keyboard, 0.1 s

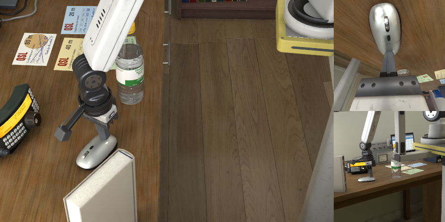R -127 870 845, 8 99 10, -84 1 54, 0. Camera 907, 1 69 73, 100 -1 0

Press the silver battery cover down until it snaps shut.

> d1 f5
